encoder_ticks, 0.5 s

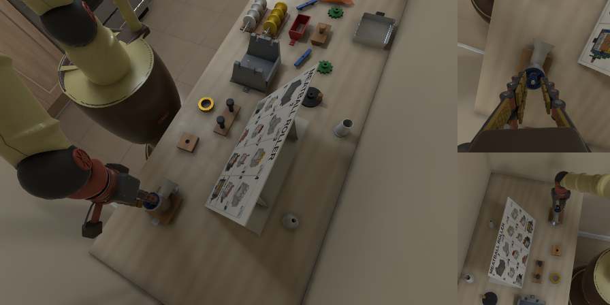R joints 29 8 27 101 0 44 -151, 484 -247 147, 0 0 -100, 84 54 0, 26. Torso joints 261. Base. Camera 755 -143 698, -29 22 -93, 79 61 -10
2372,2139,2351,3198,2045,2549,333,26,261,0,0,2048

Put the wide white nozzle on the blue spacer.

2253,2037,2329,3262,2041,2606,575,56,261,0,0,2048
